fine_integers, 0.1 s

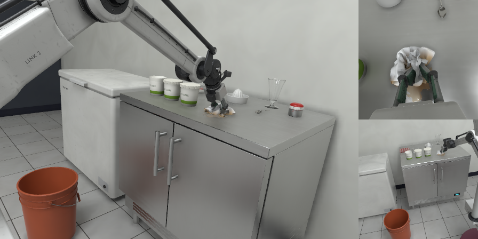R 1013 111 886, 60 8 -80, 13 -99 0, 4. Base. Camera 77 -548 1179, 68 67 -29, 72 -69 8
101314,11141,88567,-29348,-1929,-9834,441,0,0,0

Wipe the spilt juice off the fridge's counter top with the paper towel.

103095,13325,87867,-29317,-1935,-9871,675,2,9,5
